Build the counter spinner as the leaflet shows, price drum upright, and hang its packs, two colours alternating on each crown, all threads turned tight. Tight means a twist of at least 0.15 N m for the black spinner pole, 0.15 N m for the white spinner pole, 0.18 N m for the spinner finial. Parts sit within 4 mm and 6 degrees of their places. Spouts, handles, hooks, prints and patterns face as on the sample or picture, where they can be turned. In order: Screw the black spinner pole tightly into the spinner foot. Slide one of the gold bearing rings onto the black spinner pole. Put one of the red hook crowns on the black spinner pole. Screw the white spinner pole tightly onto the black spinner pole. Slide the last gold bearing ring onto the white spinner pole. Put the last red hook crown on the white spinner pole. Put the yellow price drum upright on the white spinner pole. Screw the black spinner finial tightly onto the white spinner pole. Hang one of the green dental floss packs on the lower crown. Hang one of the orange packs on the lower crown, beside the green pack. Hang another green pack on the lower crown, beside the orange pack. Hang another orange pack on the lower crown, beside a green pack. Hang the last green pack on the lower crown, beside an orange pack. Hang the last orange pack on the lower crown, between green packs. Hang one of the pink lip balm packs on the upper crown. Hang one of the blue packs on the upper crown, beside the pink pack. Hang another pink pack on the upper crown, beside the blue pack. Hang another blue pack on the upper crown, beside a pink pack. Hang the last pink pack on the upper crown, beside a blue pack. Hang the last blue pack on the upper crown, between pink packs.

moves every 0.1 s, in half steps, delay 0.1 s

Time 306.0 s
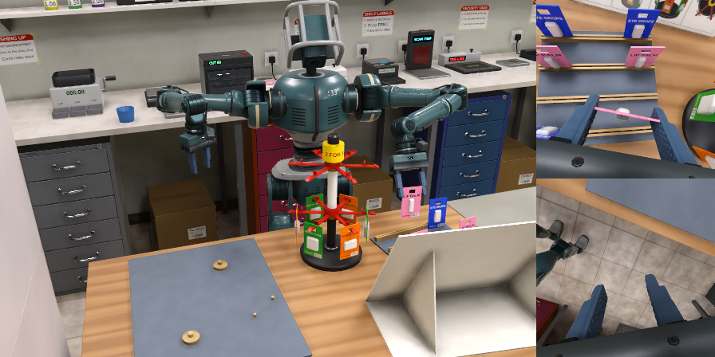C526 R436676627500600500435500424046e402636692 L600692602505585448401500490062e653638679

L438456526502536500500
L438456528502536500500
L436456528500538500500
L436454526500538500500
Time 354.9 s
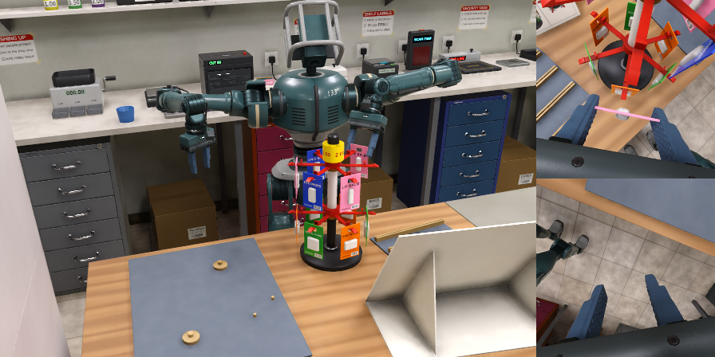C526 R436676627500600500435500424046e402636693 L561664620469585459420500561062e644616678

hold
L499500496
L490492483
L480486469500502500500
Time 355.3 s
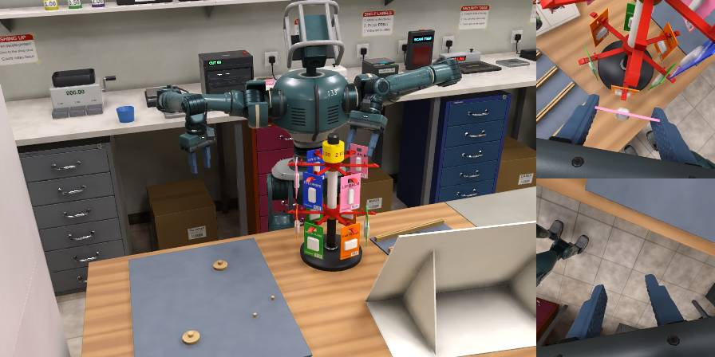C526 R436675627500600500435500424046e402636693 L561664619468585459420500561062e644615678

L476488466
L478496469
L479500473
L481502477500498502500
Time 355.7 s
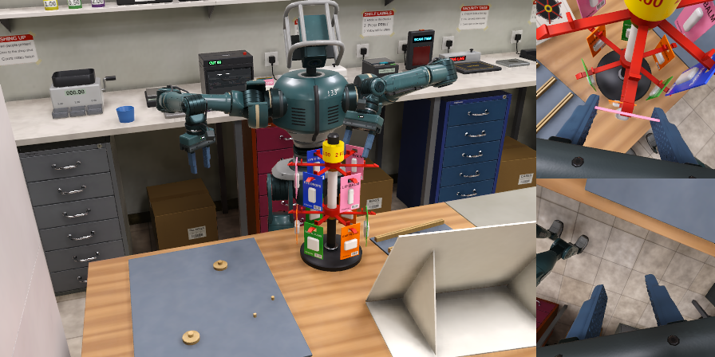C526 R436676627500600500435500424046e402636693 L556662612468586459421500561062e639614673

L484508484500496502500
L485512490500492500500
L486510498498488500500
L485506506498482500500
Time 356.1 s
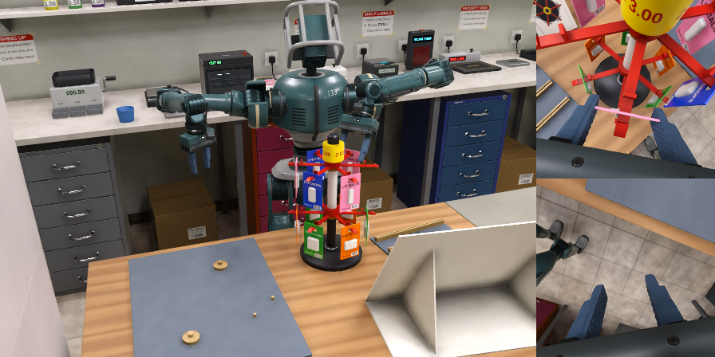C526 R436676627500600500435500424046e402636693 L552664609470585458418499558062e635614669

L483502510500476500500e474472496
L478502511500472500500e464468495
L474502513500468500500e457468492
L472500512500466500500e451470491
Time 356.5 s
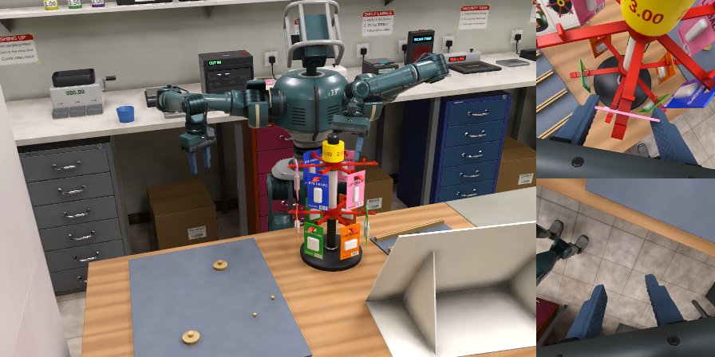C526 R436676627500600500435500424046e402635693 L548665611478585453409500542062e629609668

L470500510500464500500e445470490
L469500506500462502500e439472490
L469500504498464502500
L469500504498464500500
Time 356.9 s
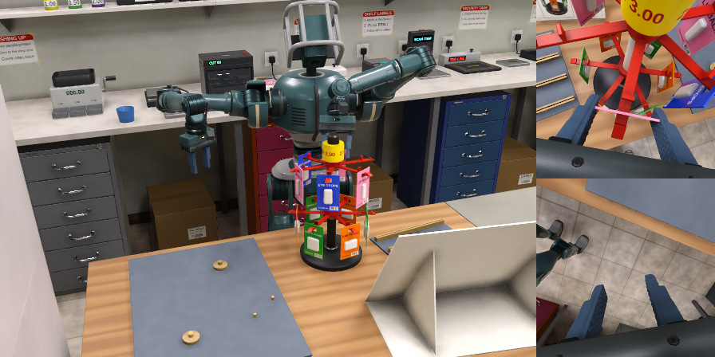C526 R436675627500600500435500424046e402636693 L542664613491585449401499516062e617603666

L467496502500464500500
L466494499500464502500
L468494498500464502500
L470494496500464500500
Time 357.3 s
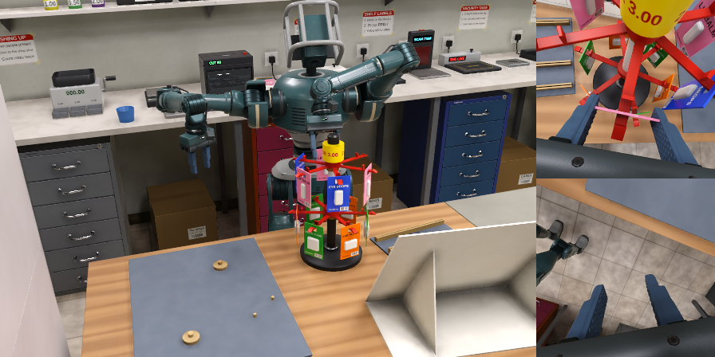C526 R436676627500600500435500424046e402636693 L535664613505585448401499489062e603599664

L471496494500466500500
L471498492498468500500
L477500493498472502500
L482500496500480502500
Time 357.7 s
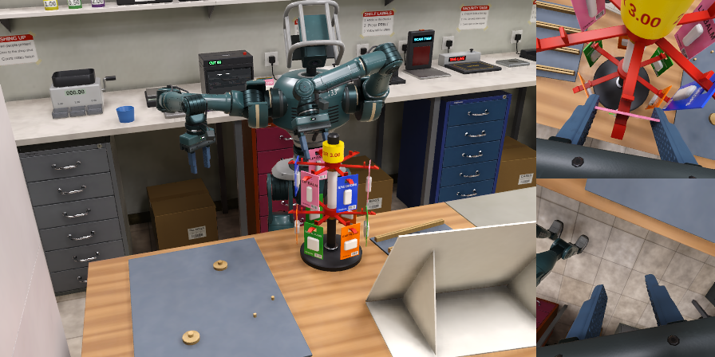C526 R436676627500600500435500424046e402636693 L529663612518585451407500464062e589599663

L492500497500490500500
hold
hold
hold
L502502500500502500500
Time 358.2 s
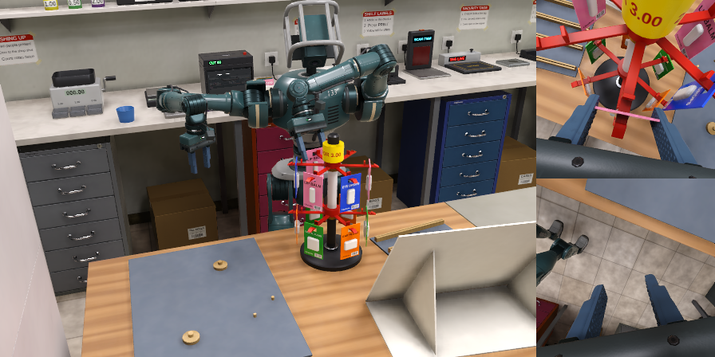C526 R436676627500600500435500424046e402636693 L527663611522585452409500458062e584600663

L504504501500504500500
L506504503500506500500
L506502503500506500517
hold
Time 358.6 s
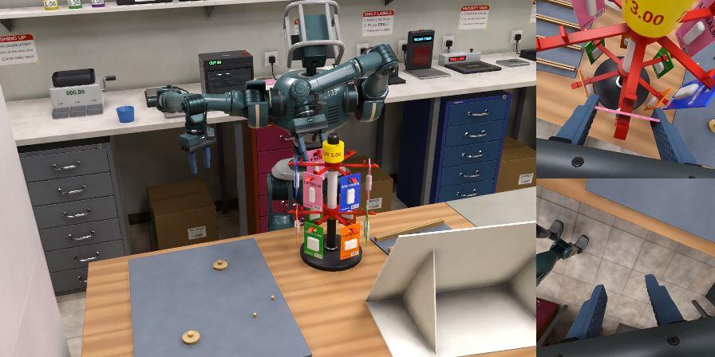C526 R436676627500600500435500424046e402636693 L528664612520585452408500461062e585600663

hold
hold
L497500504
L491494523
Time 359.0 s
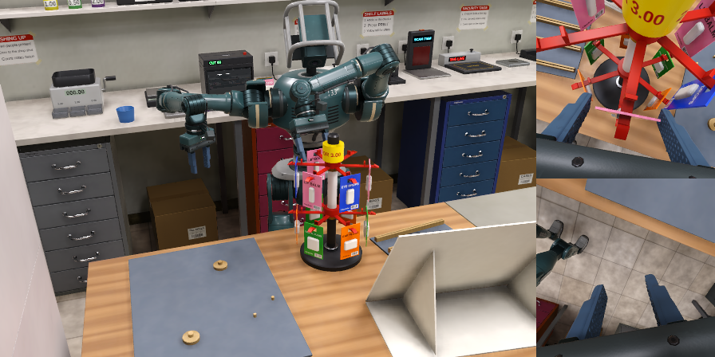C526 R436676627500600500435500424046e402636693 L528664612520585451408500462079e586600663

L484488546
L493486564e501472524
L515492569e519470527
L550504559e549476523
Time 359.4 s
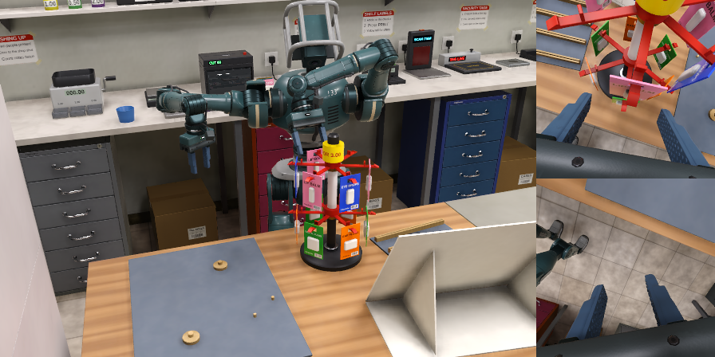C526 R436676627500600500435500424046e402636693 L527662622520585451408500462079e586596666

L581518541e574486516
L599526513e587498510
L604530490502500500497e592510508
L604534480e590518508
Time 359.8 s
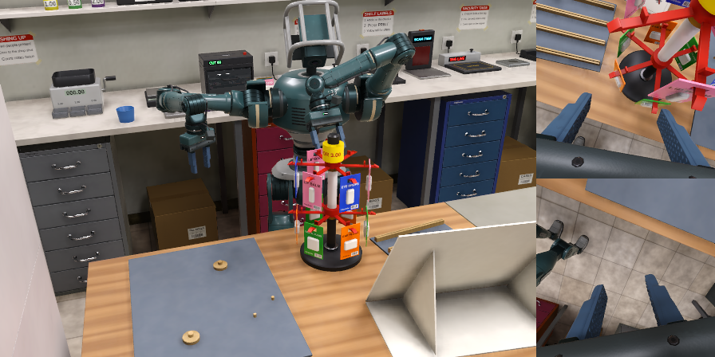C526 R436675627500600500435500424046e402636693 L544665629519585451408499462079e600593670

L602532478e587522512
L602532478e586524518
L602532476
L601532471
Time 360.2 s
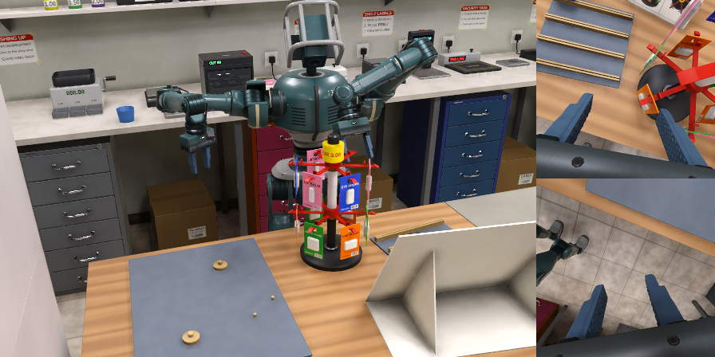C526 R436676627500600500435500424046e402636693 L566673624519585452407499462076e619597672

L598532465
L595532456
L592532450
L588530443e553554511
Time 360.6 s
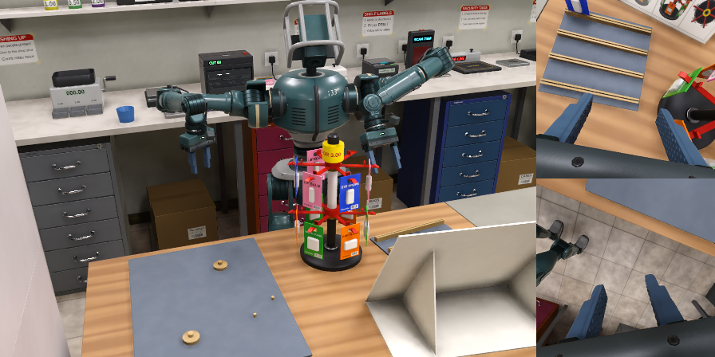C526 R436676627500600500435500424046e402636693 L587680616519585452408499462076e636606677

L585530441e548560506
L585532439e540558505
L585530439e532558502
L583530439e524550501
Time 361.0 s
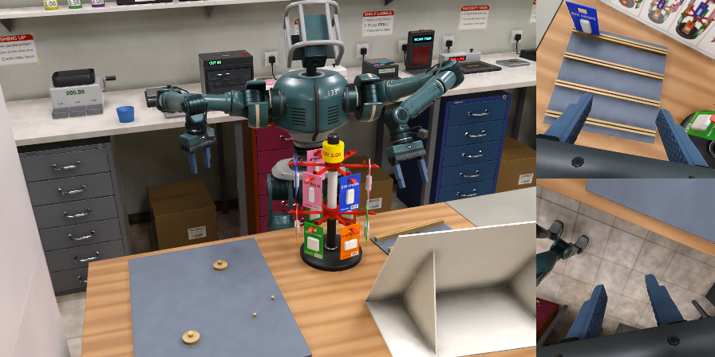C526 R436676627500600500435500424046e402636693 L605687603519585452408499462076e646618679

L585530439500500500497
L585530439500500500496
L583530441
L583530441
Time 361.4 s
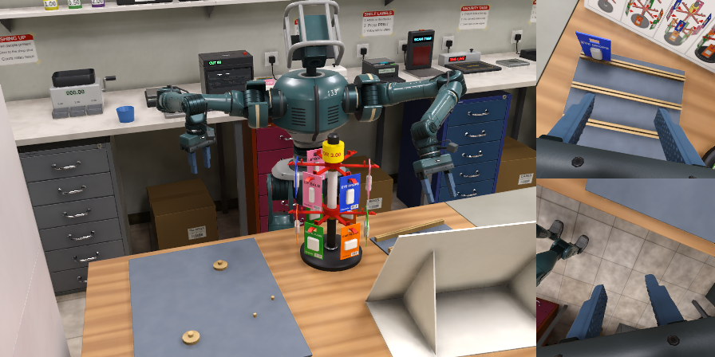C526 R436676627500600500435500424046e402636693 L621692591519585452408499462072e650627679

L583530439
L579530438
L577528442500500500500
L561522454
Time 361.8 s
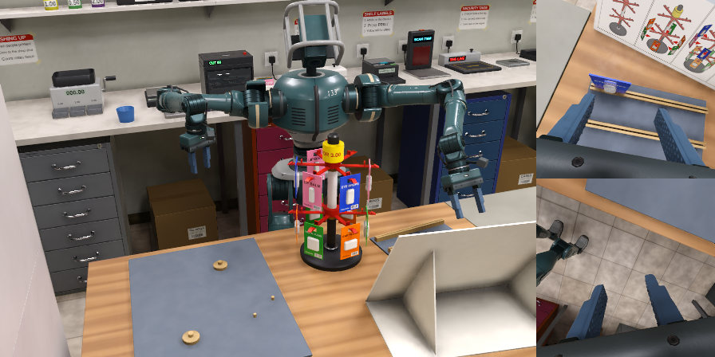C526 R436675627500600500435500424046e402636693 L642700576519585452408499462072e649633674

L543516465
L521506481
hold
L498498498
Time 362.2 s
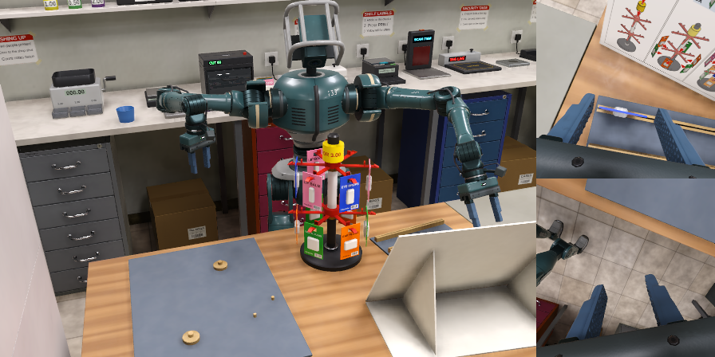C526 R436676626500600500435500424046e402636693 L650703570519585452408499462072e645638670

hold
L498502498
L498516498
L499532496
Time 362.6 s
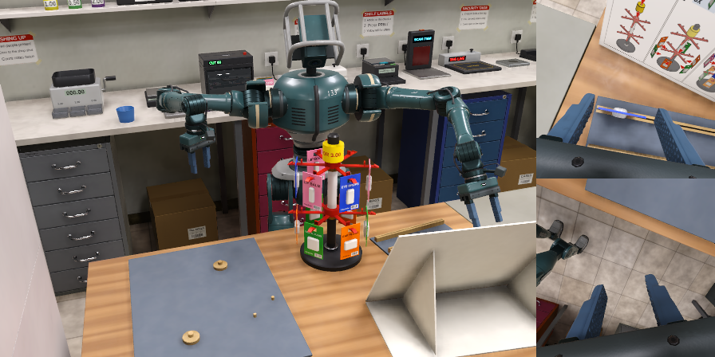C526 R436676627500600500435500424046e402636693 L650703570520585452408499461072e645638669

L501544496
L500546498
L500536500
L500524502
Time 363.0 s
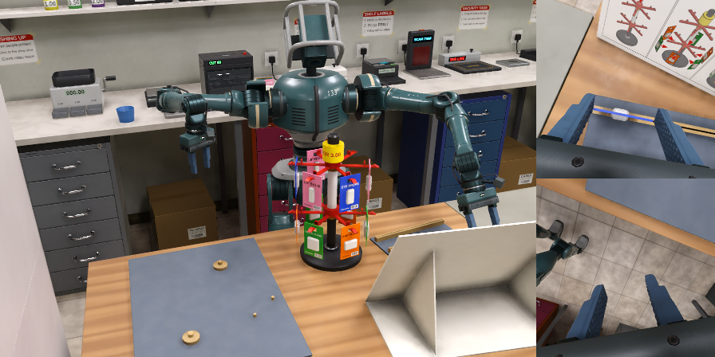C526 R436676626500600500435500424046e402636692 L650712569520585452408499461072e644642668

L500512502
L500504500
hold
L500500500500500500497
L500500500500500500496
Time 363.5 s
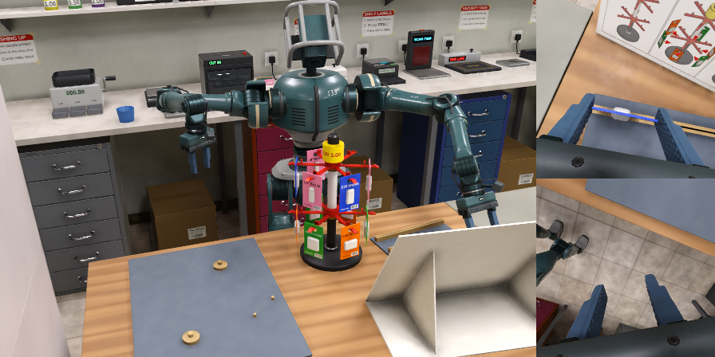C526 R436676627500600500435500424046e402636693 L650715570520585452408499461072e644644667

hold
L500500500500500500497
hold
L500500500500500500497
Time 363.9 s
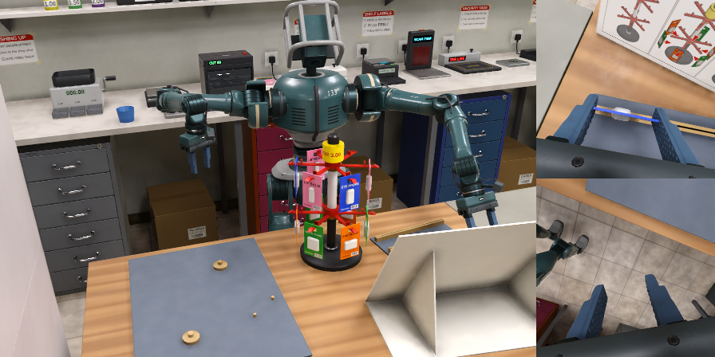C526 R436676627500600500435500424046e402636693 L650715570520585452408499461065e644644667

hold
L500500500500500500497
hold
hold
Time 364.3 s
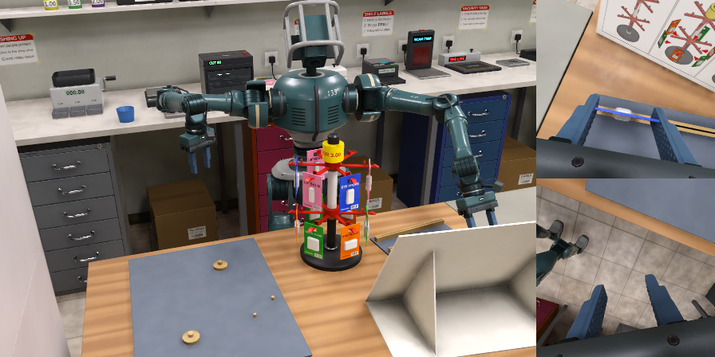C526 R436676627500600500435500424046e402636693 L650715570520585452408499461062e644644667

L500500500500500500496
L500500500500500500509
hold
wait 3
L500476500
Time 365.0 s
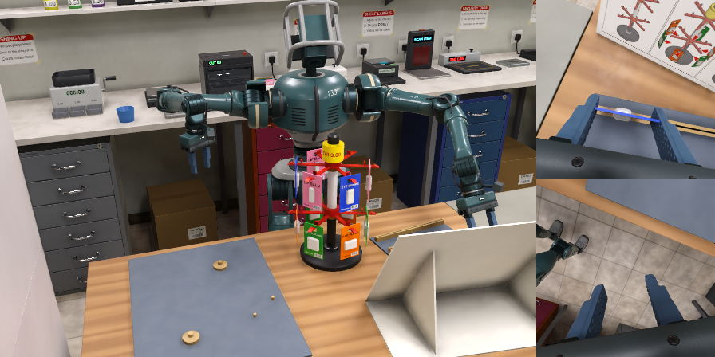C526 R436676627500600500435500424046e402636693 L650715570520585452408499461062e644644667

L498452500e501470504
L494438503500502500500
L482440512500506500500
L456448524500514500500
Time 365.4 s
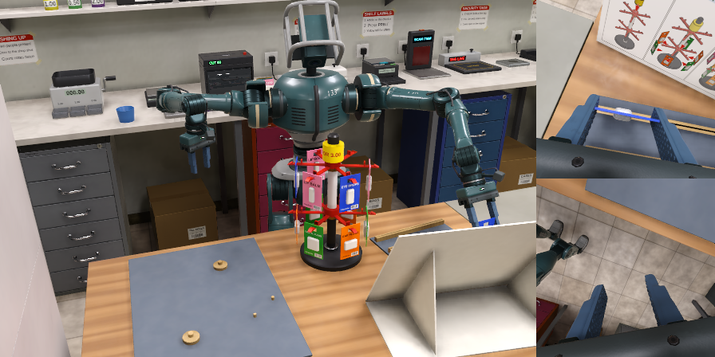C526 R436676627500600500435500424046e402636693 L648705570519585451407499462062e645639668

L430458537502524500500
L417462545502528500500
L415462547500530500500
L413464547500530500500
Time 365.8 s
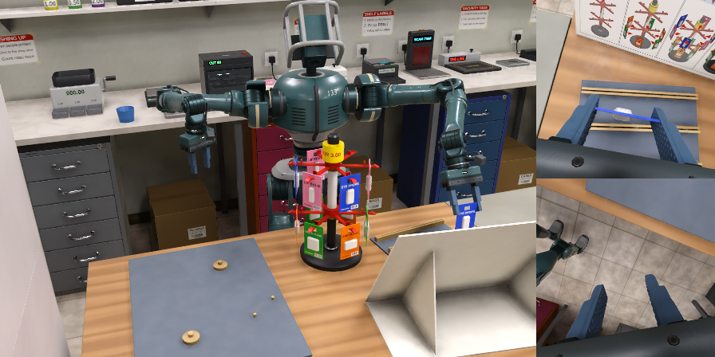C526 R436676627500600500435500424046e402636693 L634695578511585449402500479062e649633675

L413466547502530500500
L413464547502530500500
L415464547500530500500e504476517
L415464549500528500500e502478514
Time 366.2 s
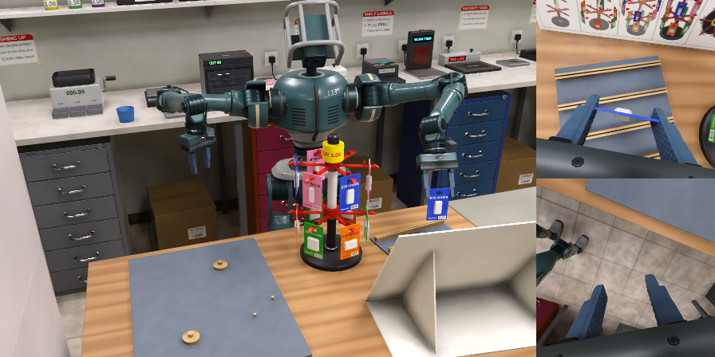C526 R436676626500600500435500424046e402636693 L615687588499585448400500501062e652629681

L413464549502528500500e499482508
L413462547502530500500e497486504
L413462547500530502500e494478503
L415464549500530502500e490480499
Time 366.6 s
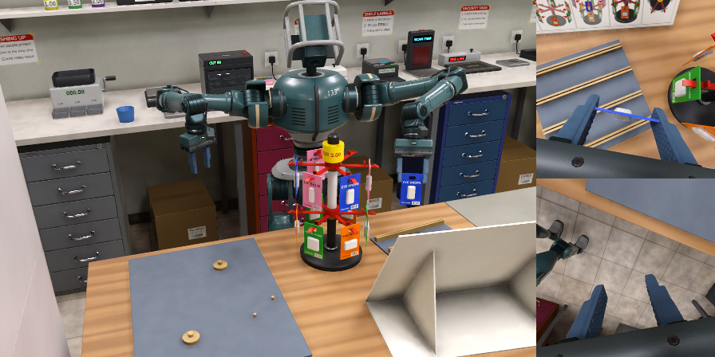C526 R436676626500600500435500424046e402636693 L597679599488585449403500523062e652625683

L413464549500530500500e489480494
L415464549502530500500e485478492
L415462549502530500500
L417464547500528500500
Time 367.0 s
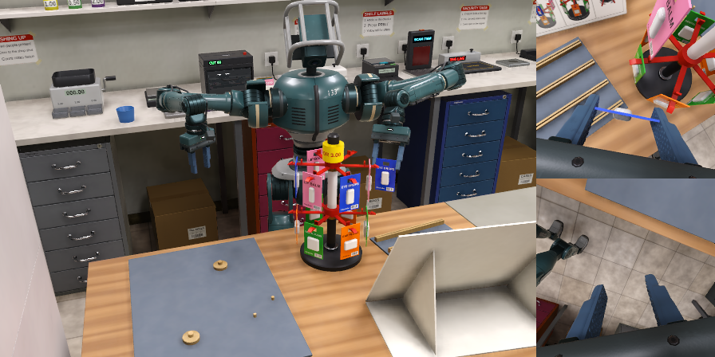C526 R436676627500600500435500424046e402635693 L578671610477585453410500544062e650620682

L421466544500526500500
L434472537502522500500
L454480526500516500500
L476490513500510502500
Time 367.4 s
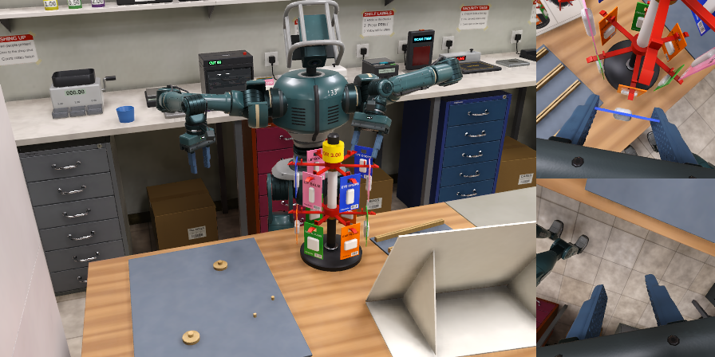C526 R436676627500600500435500424046e402636692 L564665618470586458418500558062e645615679

hold
L500500500
hold
L498498498
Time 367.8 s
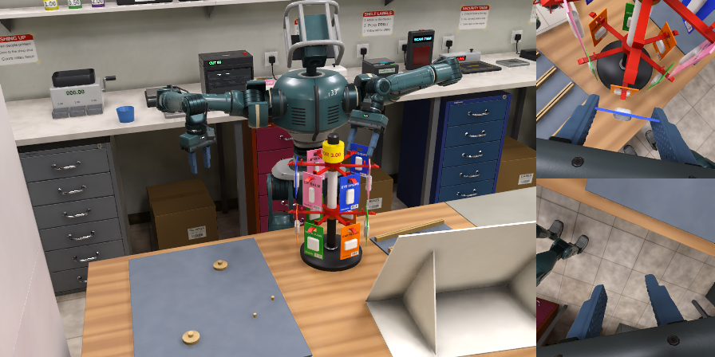C526 R436675626500600500435500424046e402636693 L561664620467585459421499561062e645615679

L492494483500502500500
L486490470500504500500
L482492467
L480494469e474490480
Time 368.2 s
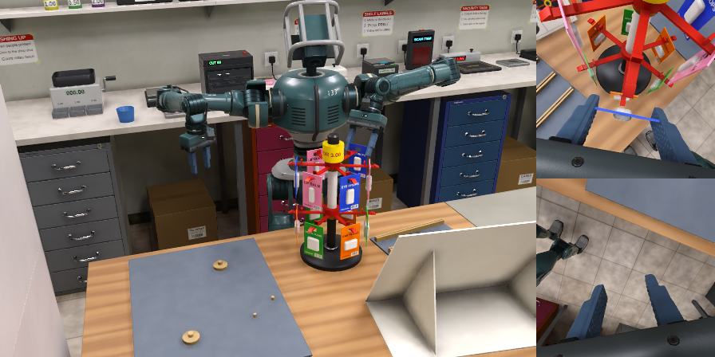C526 R436676627500600500435500424046e402636693 L559662616467585460422499563062e642615676

L479496473
L481498475
L482504481
L486508486498496500500
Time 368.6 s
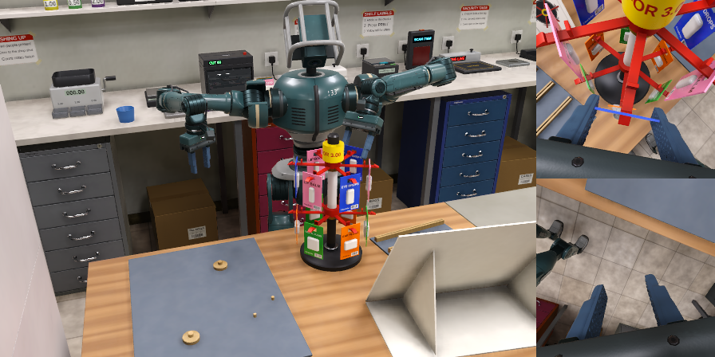C526 R436676627500600500435500424046e402636693 L555662610467585460422499563062e637613672

L487510492498494500500
L488508496500492500500
L490500503500490500500
L491492505500488500500
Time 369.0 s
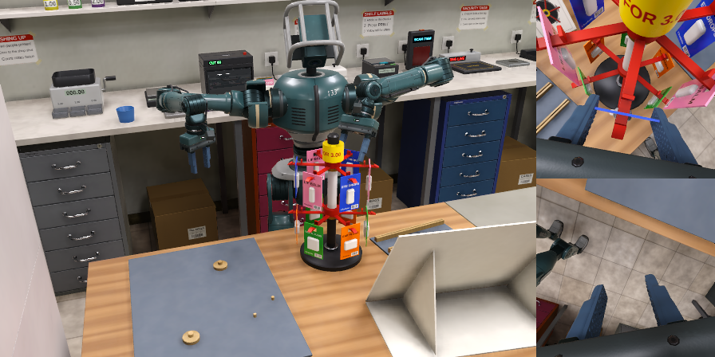C526 R436675627500600500435500424046e402636693 L552663608469585458419499559062e634613670

L495494503500492500500
L498498502
hold
hold
L502502498500502500500
